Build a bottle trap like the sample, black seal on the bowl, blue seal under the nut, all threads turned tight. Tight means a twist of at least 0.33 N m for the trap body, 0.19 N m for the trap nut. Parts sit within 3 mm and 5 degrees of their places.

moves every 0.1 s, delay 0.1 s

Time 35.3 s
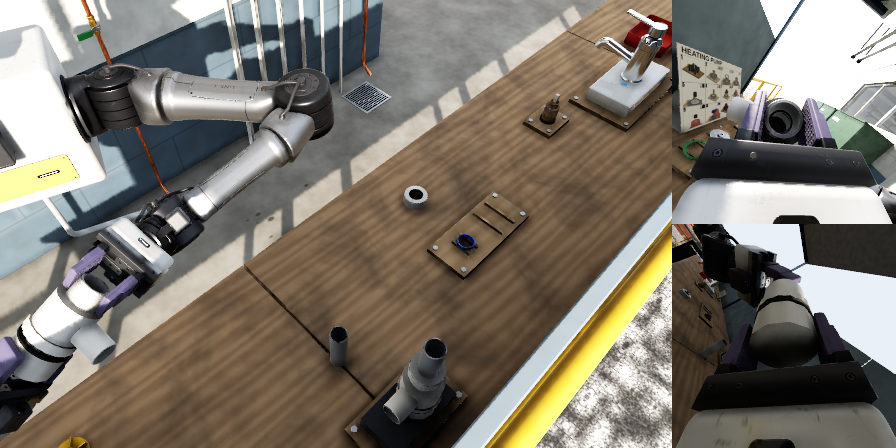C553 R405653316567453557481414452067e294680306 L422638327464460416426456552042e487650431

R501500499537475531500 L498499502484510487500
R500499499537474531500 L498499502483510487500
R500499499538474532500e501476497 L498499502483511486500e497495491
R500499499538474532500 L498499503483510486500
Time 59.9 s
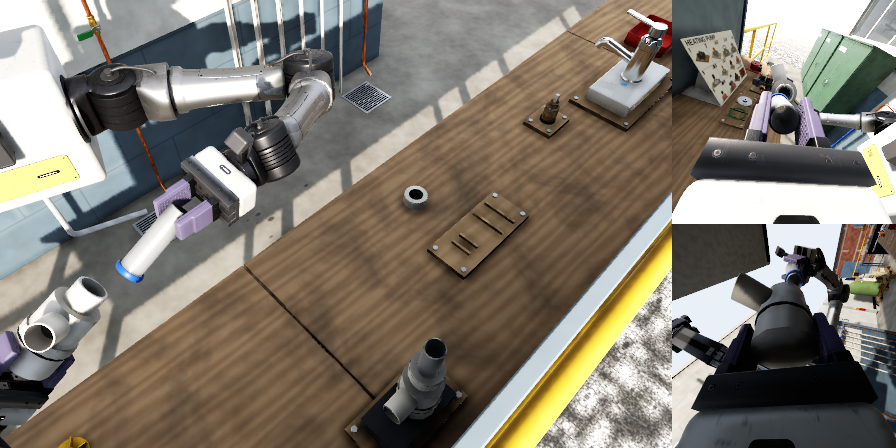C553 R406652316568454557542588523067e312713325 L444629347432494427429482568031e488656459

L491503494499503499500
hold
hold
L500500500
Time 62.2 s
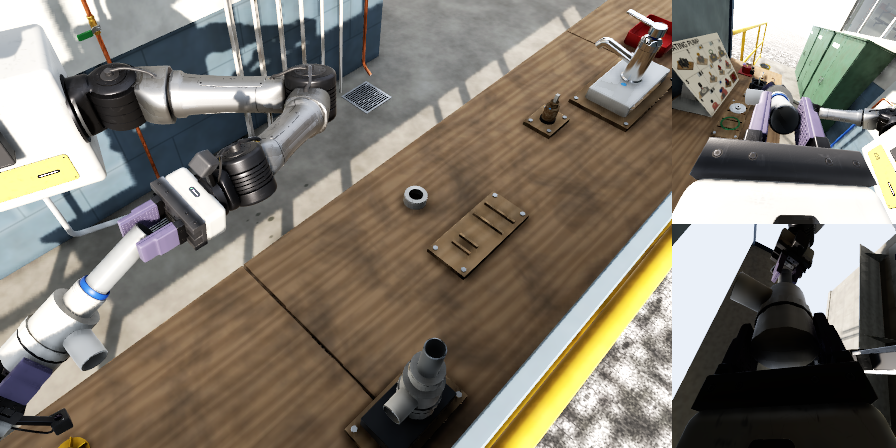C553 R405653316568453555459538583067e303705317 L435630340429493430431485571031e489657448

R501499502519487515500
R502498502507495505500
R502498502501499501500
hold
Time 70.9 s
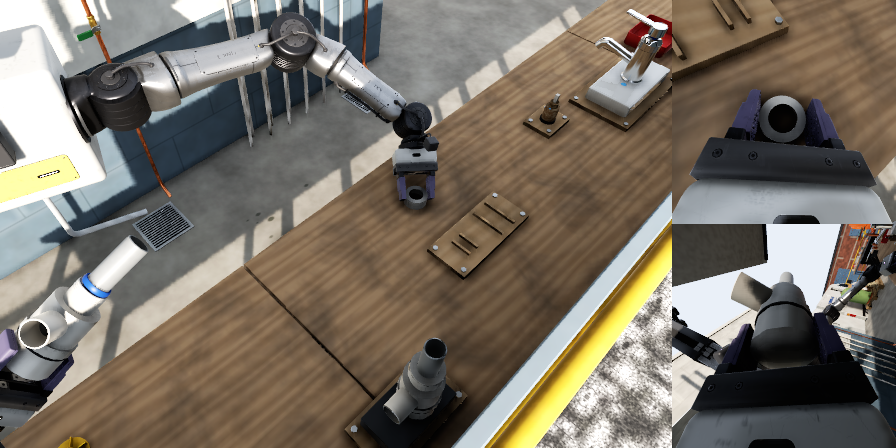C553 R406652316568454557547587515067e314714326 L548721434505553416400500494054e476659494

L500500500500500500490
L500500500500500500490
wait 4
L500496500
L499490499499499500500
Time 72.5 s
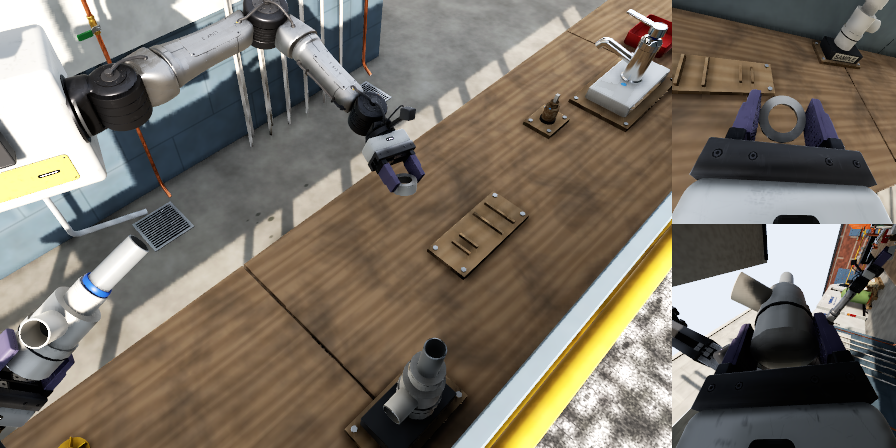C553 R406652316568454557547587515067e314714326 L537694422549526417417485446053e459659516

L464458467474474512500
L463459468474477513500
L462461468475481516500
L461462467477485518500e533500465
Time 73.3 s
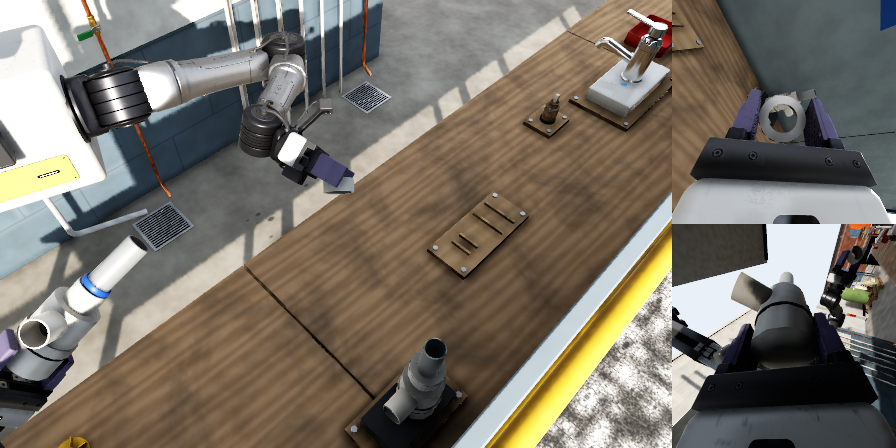C553 R406652316568454557547587515067e314714326 L503660393583516447483417447053e473670497

L457471463494499530500
L456471463498502532500
L454473463504504533500e507442450
L452474463509505533500e500442450
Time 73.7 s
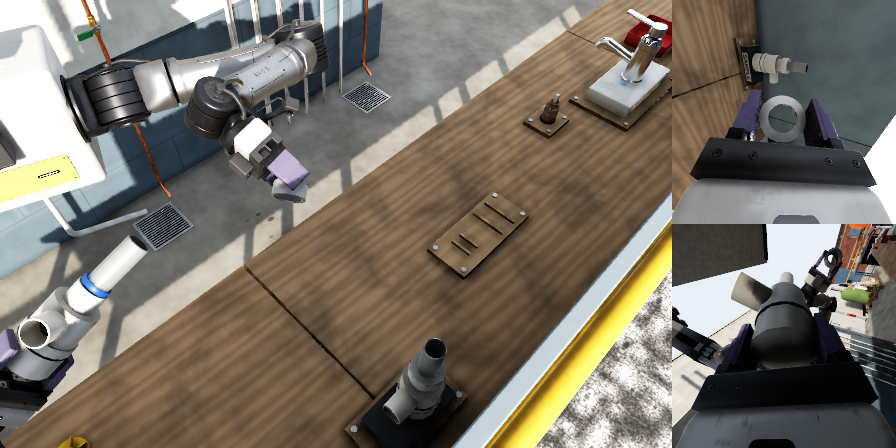C553 R406652316568454557547587515067e314714326 L484646377571545446523413457053e484648473

L451475464514506532500e494446448
L450477464519508531500e489451446
L450480465522510528500e483453446
L452485468523510524500e480462445
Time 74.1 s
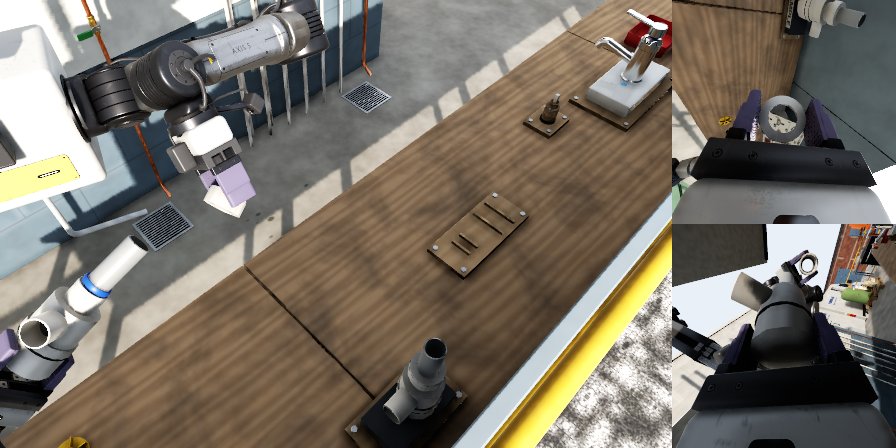C553 R406652316568454557547587515067e314714326 L460634359530586458556449435053e480619444

L460492474519508518500e482475452
L469498480514506512500
L481501487508504507500
L490502493503502503500
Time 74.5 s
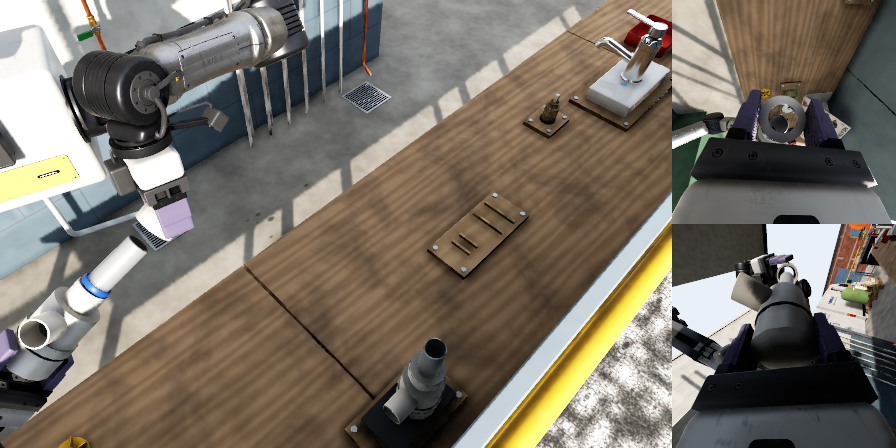C553 R406652316568454557547587515067e314714326 L445631349505598479557480420053e475611429

hold
L499501500
hold
hold
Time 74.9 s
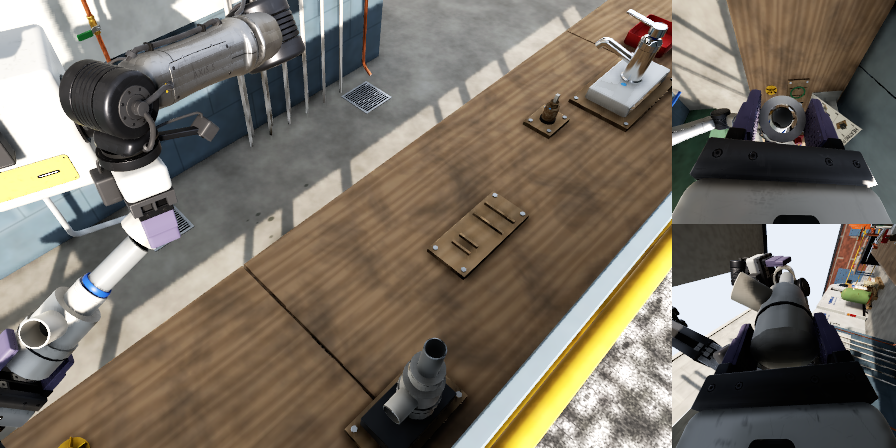C553 R406652316568454557547587515067e314714326 L442631347502598482556484419053e474611426

hold
L500502499
L500504497
L499506495501500500500
L497507494
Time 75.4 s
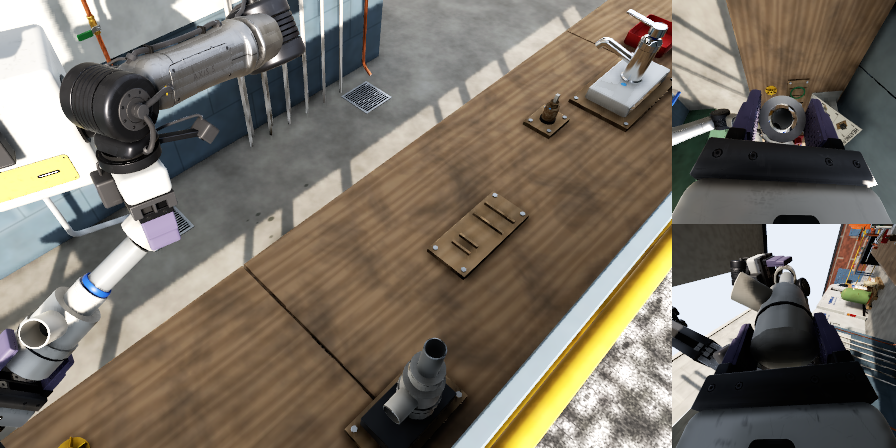C553 R406652316568454557547587515067e314714326 L442632347502598482556483419053e474611426

L495507493
L492506493
L490505492
L489505491
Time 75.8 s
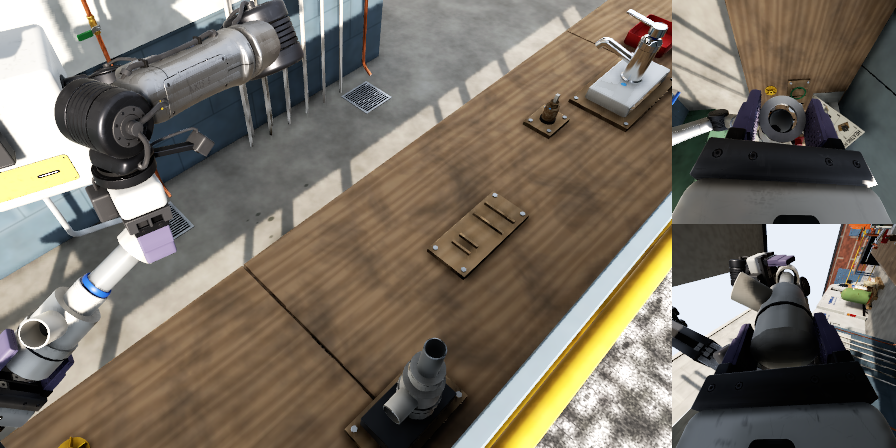C553 R406652316568454557547587515067e314714326 L440635344502598483556484419053e473612423

L487507489
L485508487e493496487
L484509487e492495487
L485508487
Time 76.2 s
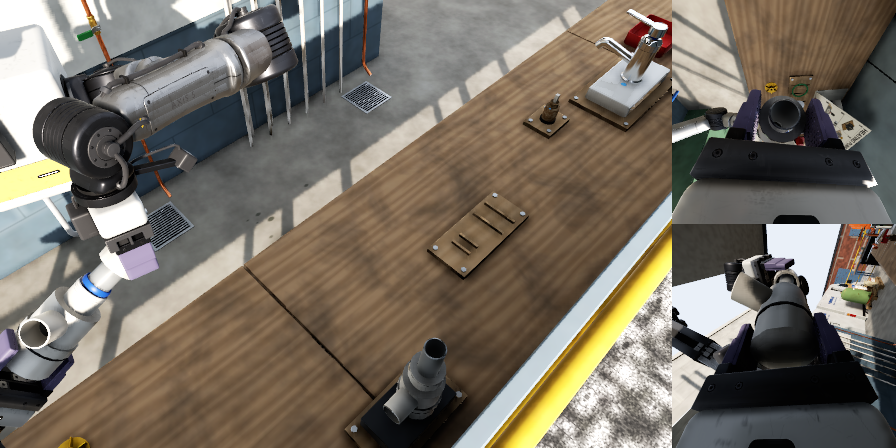C553 R406652316568454557547587515067e314714326 L434638339503598483556484419053e471611418

L487508489
L490506492
L493505494
L494504495
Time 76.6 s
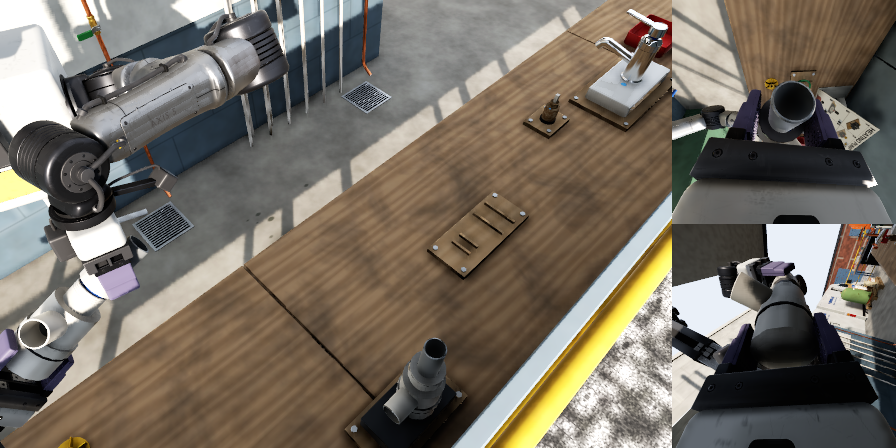C553 R406652316568454557547587515067e314714326 L428642334502598482556484419053e468610411

hold
L498501499
L499501499
hold
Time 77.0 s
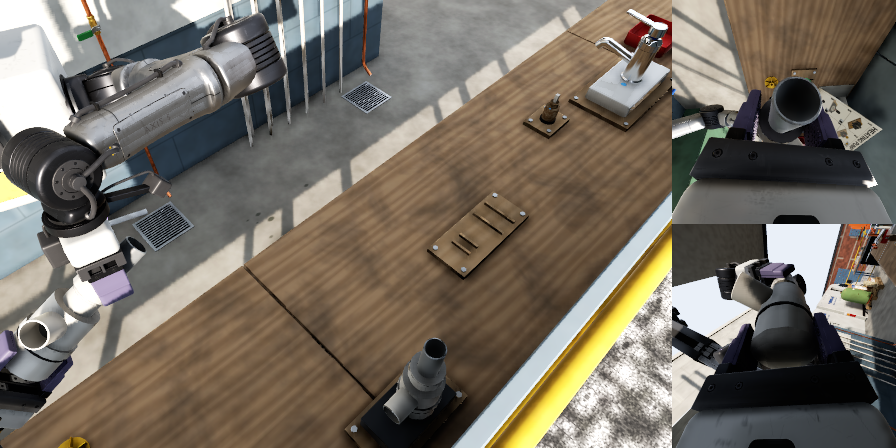C553 R405653315568454557547587515067e314714326 L427642333503598482556484419053e467610411

hold
R502499502508495506500 L500500499495503496500
R502499502518489514500 L500500498489507491500
R502499502527482522500 L500500497483511486500
R502499502535477528500 L500500496479514483500e506498517
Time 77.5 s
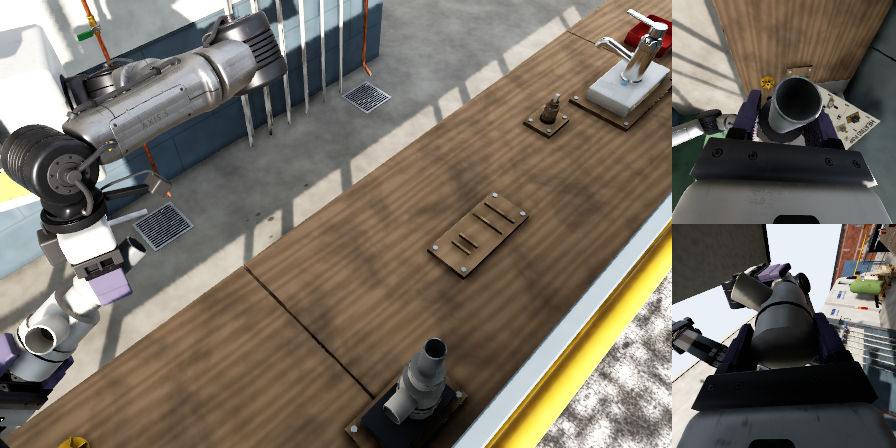C553 R406653315568453557536589529067e313714325 L427642333508596475550474418053e468610412

R502499503538475531500 L500499496477516481500e507499519
R502499503539474531500 L500499497477516481500e509503518
R501499503539474531500 L500498497477516481500
R501499503539474531500 L499498497477516481500
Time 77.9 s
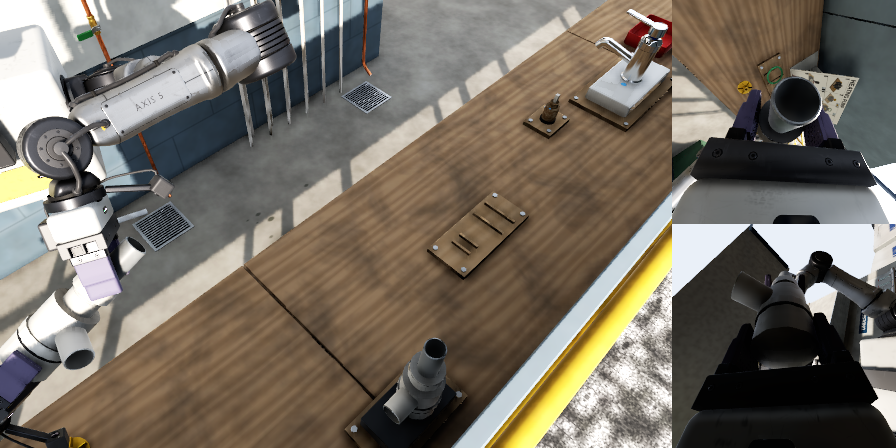C553 R406653315568453556481563576067e307709320 L428642331523578442521438425053e471610420

R501499503539474531500e485481486 L499498497477516481500
R500499503539474531500 L499498497477517481500
R500498503538474531500 L498497498477517481500
R500498503538474531500 L498497499477516481500
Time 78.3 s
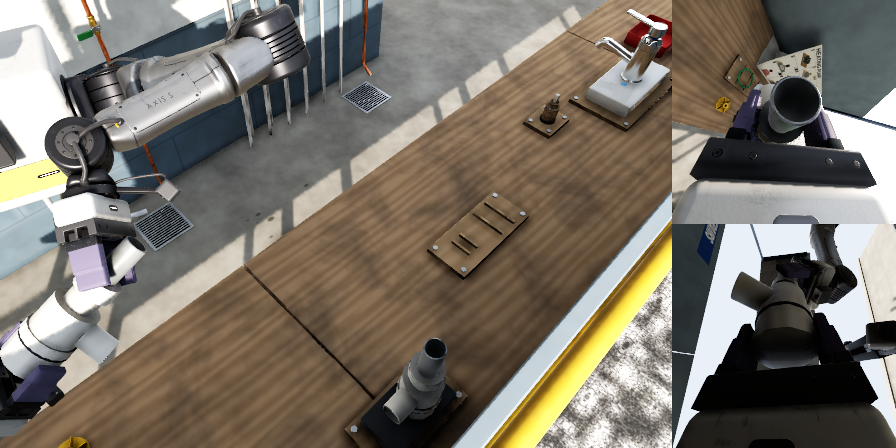C553 R405653316569453555435494576067e300701315 L428640330524545414484415451053e476616426

R500498502539474531500 L497498499477516480500e514527511
R500498501539474531500 L497498499477516480500
R500497501539474530500 L497497500477516481500
R500497501539475530500 L497497500477517481500
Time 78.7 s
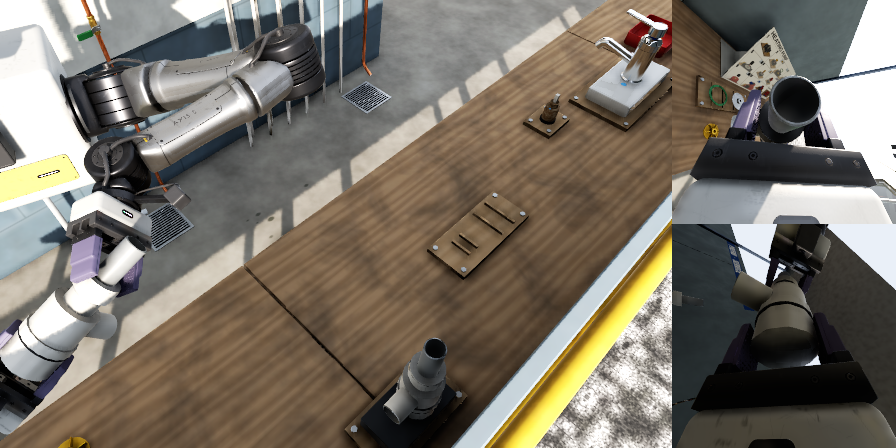C553 R405653317570454555434429525067e295692310 L427639330510507401452413489053e483628431

R500497501539474530500 L496497501476517480500
R500498500538474529500e497474492 L496498502477516481500e508533510
R501498500535477527500 L497499502479514483500e505533506
R501498499532479524500 L497499501481513484500
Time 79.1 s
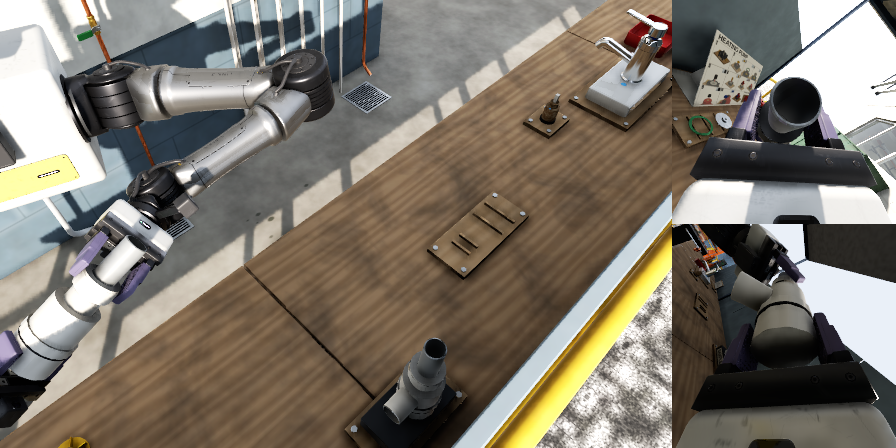C553 R405653317570455556477412458067e292682306 L426637330483473405431434531053e487644436

R501498499529481522500 L497499502482512485500
R501498499527482521500 L498499502484511487500
R500498499526483520500 L498500502485511488500
R500498499527483520500 L498500502484511488500e499501495
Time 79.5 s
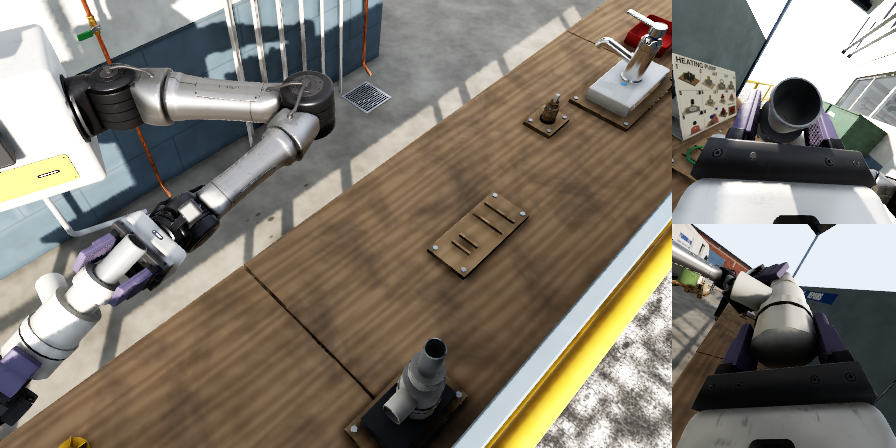C553 R405652317570456556523439424067e292673304 L425637331459456420427462557053e488656436

R500498499529481522500 L498500502483511486500e498486490
R501498498531480524500 L498499503481512484500
R502499498534478527500 L499500503479514482500
R501499498537475529500e505479499 L498501503477515481500
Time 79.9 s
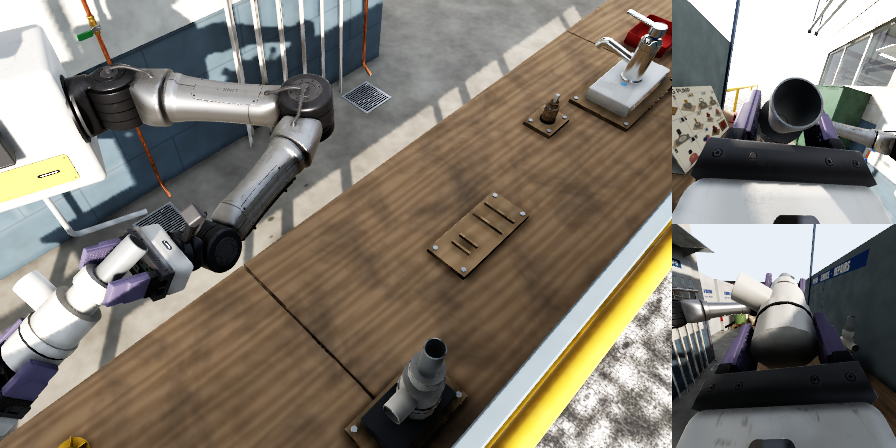C553 R405652316569455557559489420067e293666304 L424637332437449442435494575053e488654432

R500500498538474530500 L498502504477515480500
R500500499538474531500 L498501504478515480500e493484477
R500500499538474531500 L499502504478515481500e491484473
R500500499537474530500 L500502503478515481500
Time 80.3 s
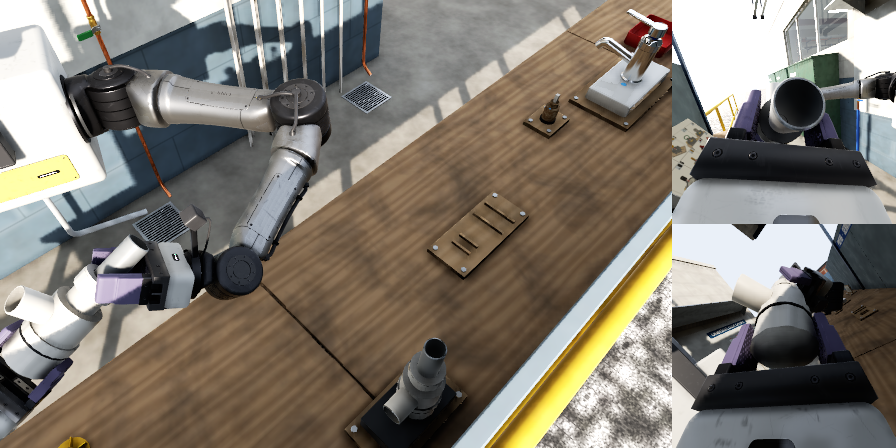C553 R406652316569454556571558460067e295658303 L423637333413456476458538582053e485649423

R500500499530478524500 L500502503482513485500
R499500500522483517500 L501501502487510489500
R498500501513490509500 L501501502493506494500
L501500502498502498500
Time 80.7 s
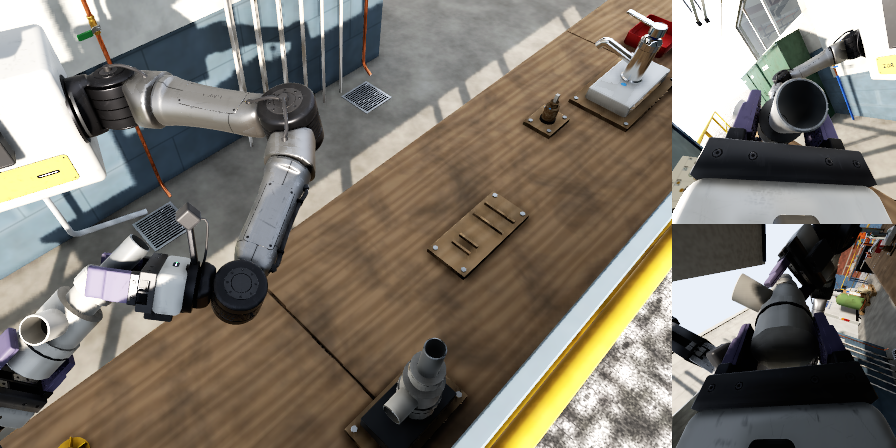C553 R406652316569455556547587514067e297652304 L423638334403475503485567573053e481644413

L501500501
R499499499
R499499499500499498515
hold
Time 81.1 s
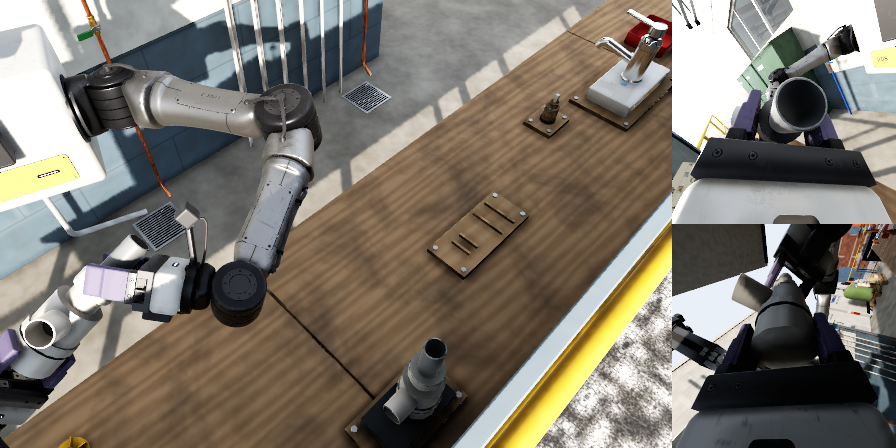C553 R406652316569455557543588518067e297652304 L423638334403477505487569571053e481644412

hold
hold
R499501500
L500499500
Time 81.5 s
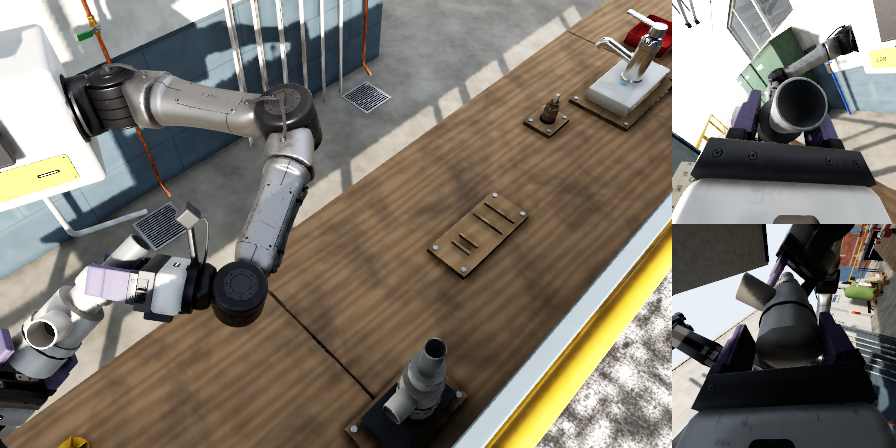C553 R406652316568454557544588519082e297652304 L423638334403477505488568572053e481644413

R500500500499501499500
R500500500493505494500e501499500 L500499499505497505500
R500500501484510488500 L500498499511492509500
R500499501474517480500 L500498498518488515500
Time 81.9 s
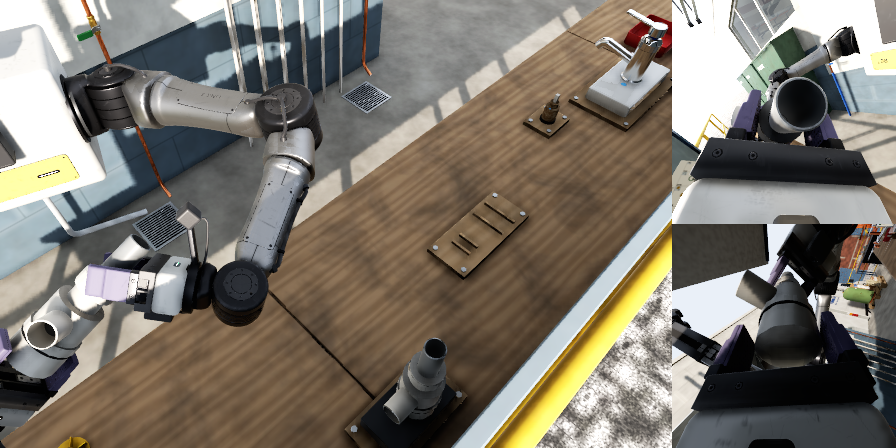C553 R406652315568453557548587514082e297652304 L423638334403474503484566574053e482644413

R499499501467522473500 L501497497523484520500
R499500501464524470500 L502498497525482522500
R499500501463525469500e494517500 L503498497526483521500
R499500501462525469500 L503498496526483522500
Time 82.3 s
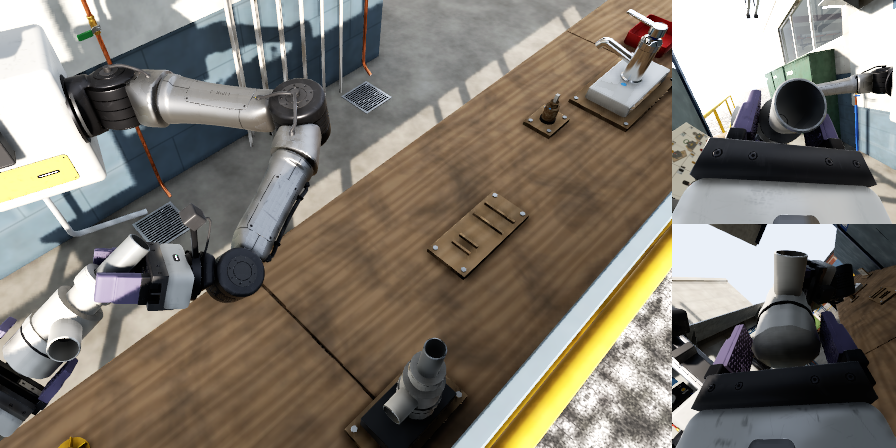C553 R406652316568454557572557460082e295658303 L424637333417454470453532582053e486650425

R499500500463525470500 L503498496525483522500
R499500500470521475500 L502501498522486518500
R500500501476516481500 L502501499517489514500
R500500500479514483500 L502500498514490512500
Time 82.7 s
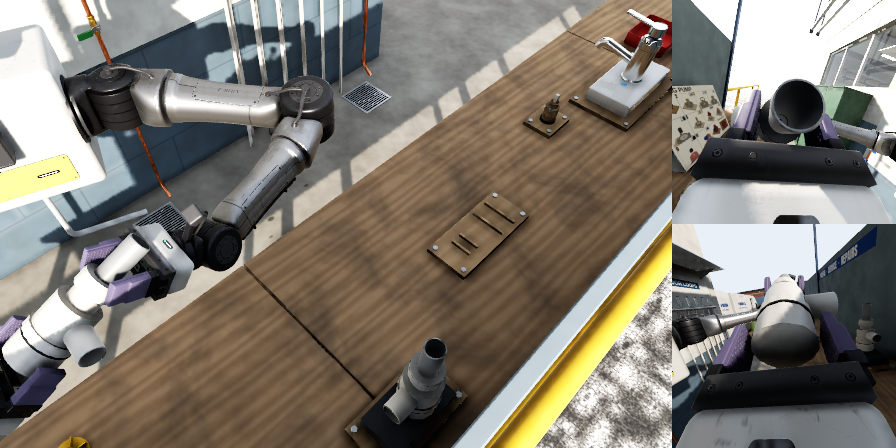C553 R405652316569455557561493421082e293666304 L425637331444450434431484571053e488656435

R500500500480514483500e499509501 L502499498514491512500
R500501500480514483500 L502500498515491512500
R500500500479514483500 L502501498515490513500
R500501500479514483500 L502501498515489513500
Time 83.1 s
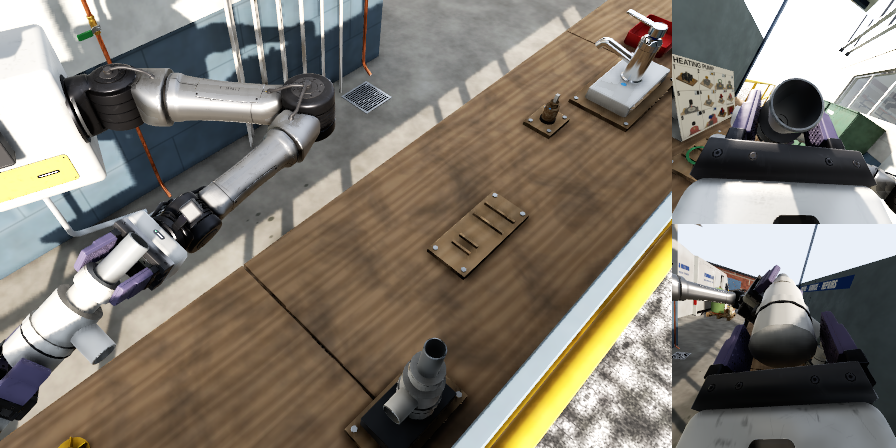C553 R405652316569455556536454419082e293671304 L425637331463459417428457554053e488656437

R500500501476516481500 L503501498517488514500
R501501501472519477500 L503502498520487517500
R501501501469521474500 L503503498523485519500
R501501500465523472500 L503503498525484520500e491462487
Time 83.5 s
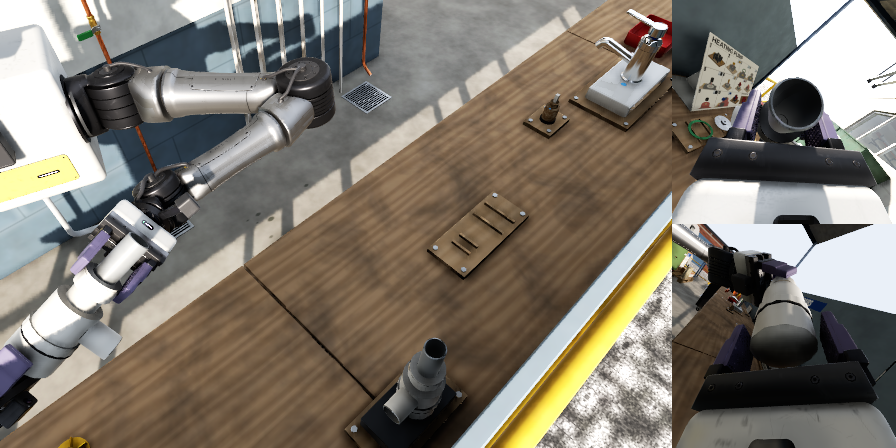C553 R405652317569455556498421438082e293678305 L426638330486477404433431526053e487646436

R500500500463524471500 L503504499526483521500
R500500499463524470500e505519506 L502504500527482522500
R500500500463524469500 L501504500527482523500
R501500500463525469500 L501504501526482523500e482462486
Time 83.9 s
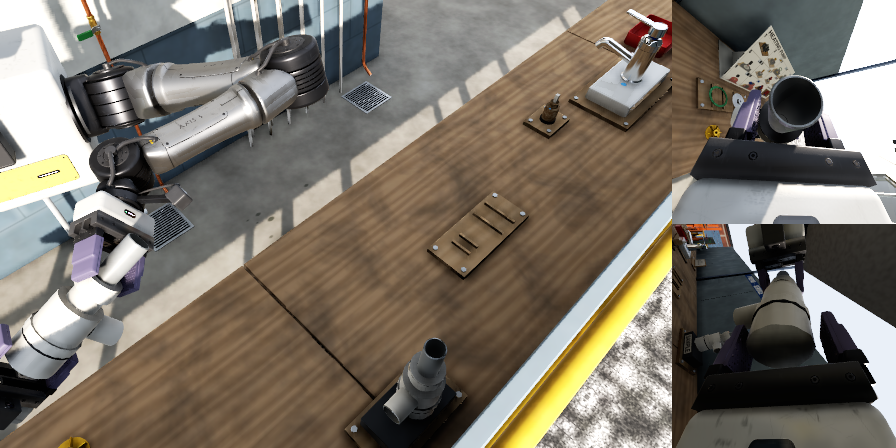C553 R405653317569454556448415496082e295687308 L427639330513516402457412480053e483629429

R501500499463525469500 L501504502526482522500e482466487
R500500500462525470500 L501503502526482522500e484475485
R500500499463525470500 L500504502526483522500
R500500499463525469500 L499504503526483522500
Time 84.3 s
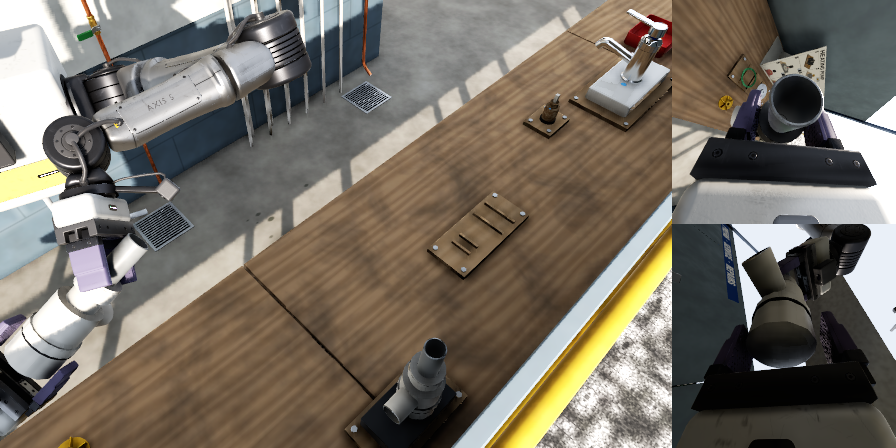C553 R406653317569454556428463558082e298696312 L428641331525558423497421439053e475615423

R501500500463525470500 L498503503526482522500
R501499500462525470500e511515510 L498503503527482522500e488493480
R500499500462524470500 L498502503526483522500
R500500499463524470500 L497501503526483522500
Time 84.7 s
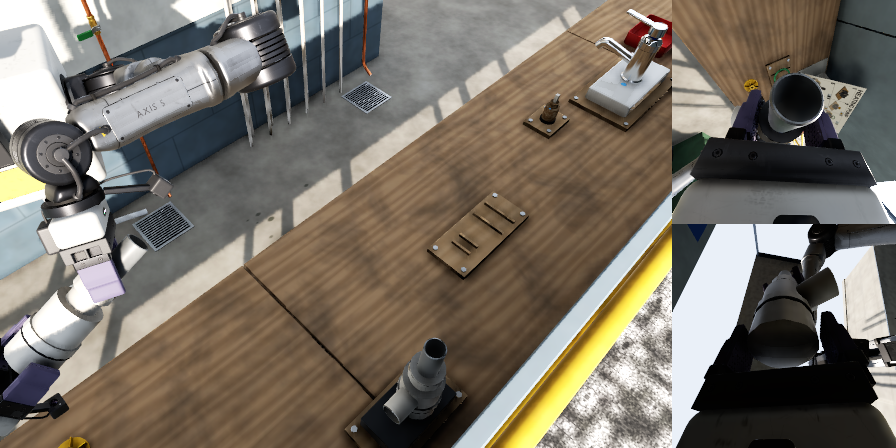C553 R406652316569454556456534583082e303705317 L428642332516590460538457418053e470611414

R500500500466523472500 L497500504524484520500
R500500501473518478500 L498500503519487515500
R500500501482512485460 L499500501512491510500
R500500500492506493460 L499501500506496505500e498500497
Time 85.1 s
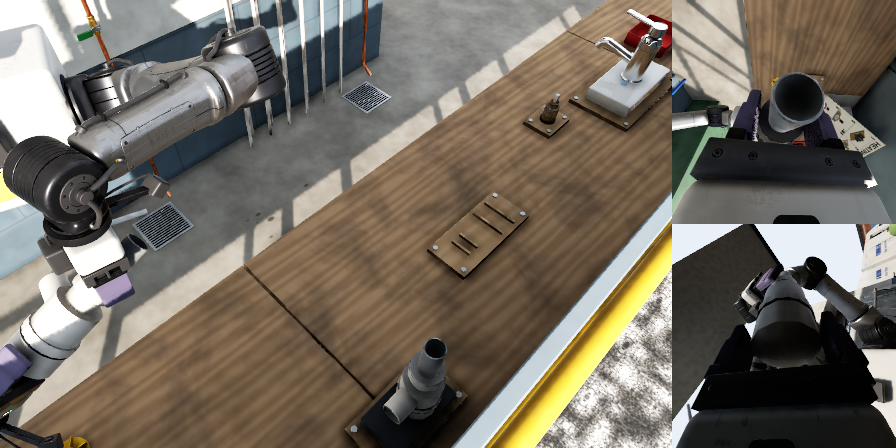C553 R406652316569454556505580560082e308711322 L427643333494600495563500423053e467613406

R500500500498501498460 L500500500501499502500
hold
L500499500
R500500500500500501460
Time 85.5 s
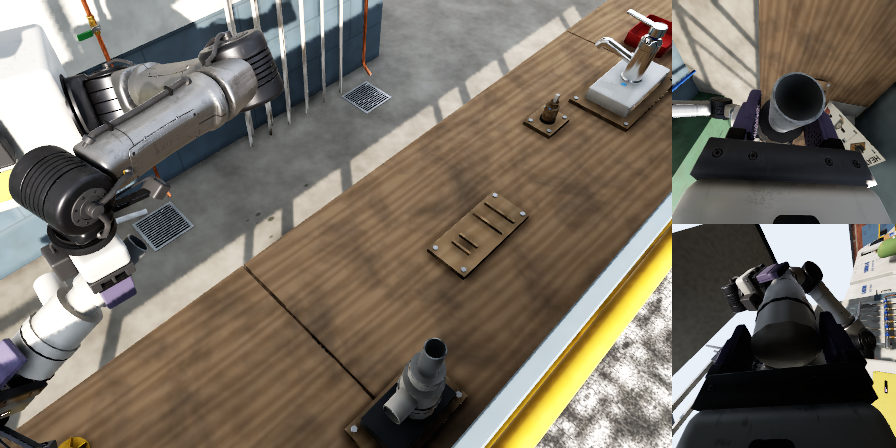C553 R406652316569454556513584553075e310712323 L426643333489599500566507425053e466613406

R500500500500500500490
R500500500500500500490e497498498
R500500500500500500490
R500499499
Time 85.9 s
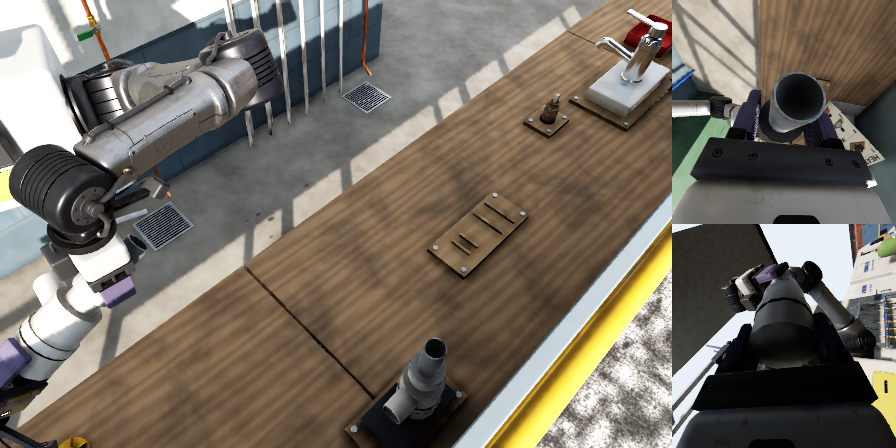C553 R406653317569454556513584553067e309712323 L426643334489599499566507425053e467613406

hold
hold
R500500500
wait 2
R500500500509495507500 L501500499495504495500
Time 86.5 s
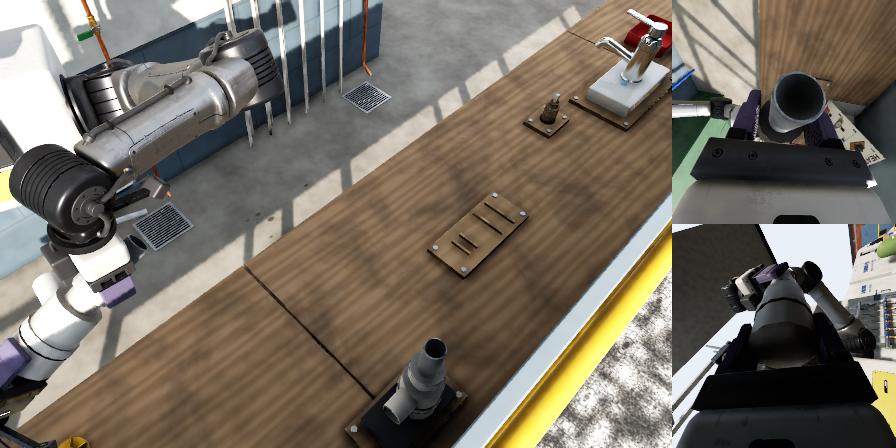C553 R406652316569454556513584553067e309711323 L426643333489599499566507425053e467613406

R500500500519488515500 L501500498488508490500
R500499500529481523500 L502500498481513484500
R500499499536476529500 L502500497476516480500e506495519
R500499499539474532500 L502499496474517479500
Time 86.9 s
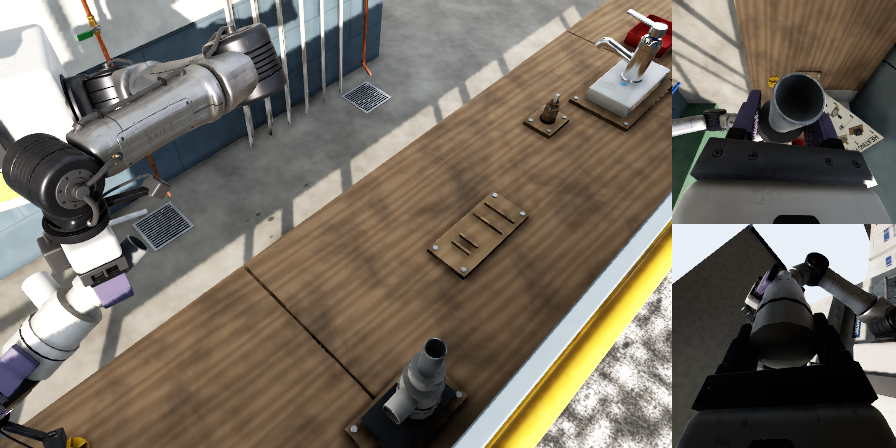C553 R406653316569454556486567573067e306709320 L427643333502598483557485419053e468612409

R500499500540474533500 L502498496474518479500
R500499500541475533500e485479486 L502497496473518478500
R500500500541474533500 L501497496473517478500
R500500500540474532500 L500497496473517478500e511509518
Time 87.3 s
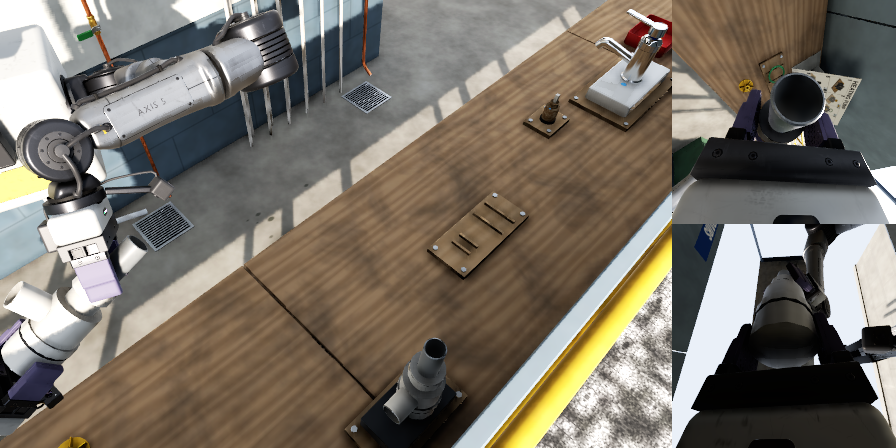C553 R406652316569454556436498577067e300701314 L427642331521579442522438424053e472613418

R501500500540474532500 L501496497474517478500
R501499500541474532500 L500496497474517478500
R500500500541474532500 L499496497473517478500
R500500500541474532500e492475491 L499496498473517478500
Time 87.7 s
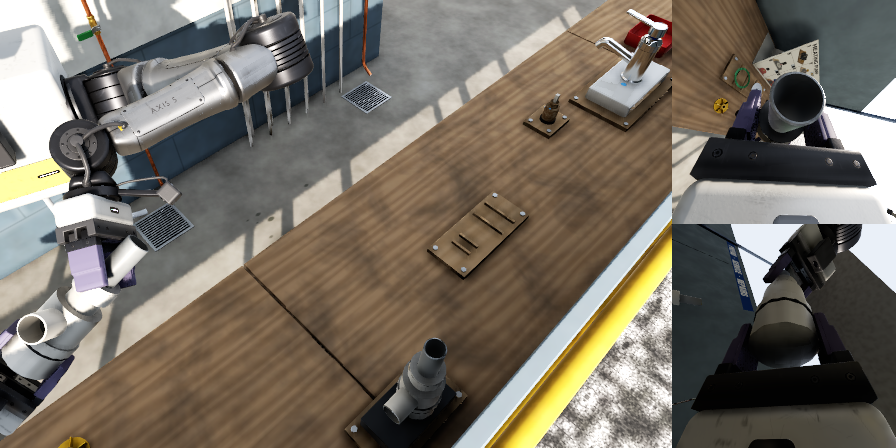C553 R406652316569455556434430525067e296691310 L427641330522541411480413455053e478619426

R501500500541474532500 L499495498473517478500
R501499499540474532500 L498495498473517478500
R500500500540475531500 L497495499473517479500
R500500500537477529500 L497496500475516480500e509534511
